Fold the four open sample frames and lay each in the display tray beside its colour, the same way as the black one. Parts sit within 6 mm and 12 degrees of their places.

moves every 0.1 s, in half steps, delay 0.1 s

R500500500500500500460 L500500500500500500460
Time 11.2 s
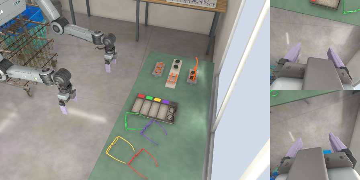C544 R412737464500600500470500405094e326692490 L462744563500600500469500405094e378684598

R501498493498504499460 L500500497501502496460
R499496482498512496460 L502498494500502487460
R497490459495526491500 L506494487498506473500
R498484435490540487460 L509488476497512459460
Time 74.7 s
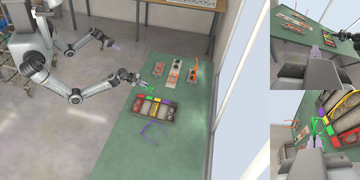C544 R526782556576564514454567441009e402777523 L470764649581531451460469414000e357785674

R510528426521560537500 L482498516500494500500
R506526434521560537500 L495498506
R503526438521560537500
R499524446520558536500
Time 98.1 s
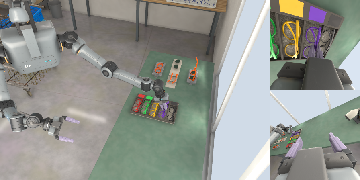C544 R426748430595532492482530406094e310759479 L558804521529595491592469477009e459747561

L500504500500500500513
L502502501
hold
L500502500
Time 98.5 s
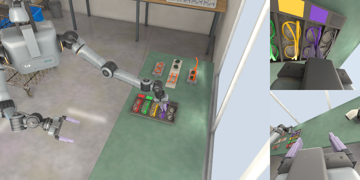C544 R426748430595532492482530406094e310759479 L557806521529595491592469477009e459747561

Le501504506
hold
hold
hold
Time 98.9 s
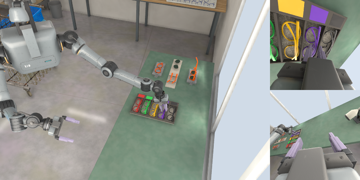C544 R426748430595532492482530406094e310759479 L557806521529595491592469477022e459747562

L500492500
L500482500
L499466502496500499500
L499452504492500497540
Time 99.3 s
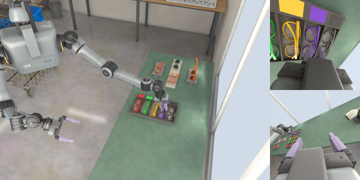C544 R426748430595532492482530406094e310759479 L557804521529595491592469477022e459747562

L494442511487500494540
L492434517480500490540
L490434523473500486540
L489438524470500486540
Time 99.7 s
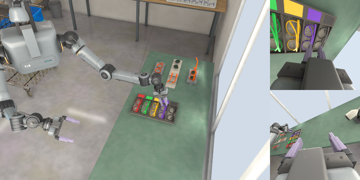C544 R426748430595532493482530406094e310759479 L556791523534592481591462481027e454756564

L491450521476500489540
L493464515482500491538
L497478508489500494500
hold
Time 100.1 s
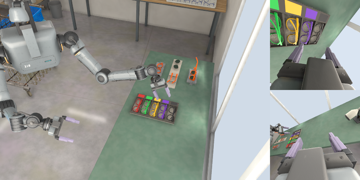C544 R426748430595532493482530406094e310759479 L554780528542583464587451489085e447764562

L502498501
hold
hold
hold
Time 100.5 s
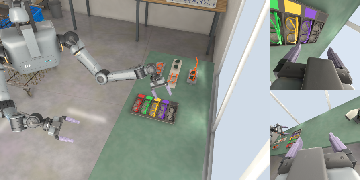C544 R426748430595532492482530406094e310759479 L554779528543582463586450489094e447764562

hold
hold
hold
hold
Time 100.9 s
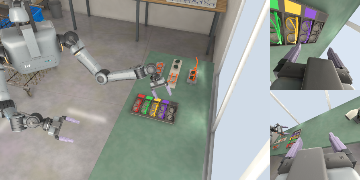C544 R426748430595532492482530406094e310759479 L554779528543582463586450489094e447764562

done
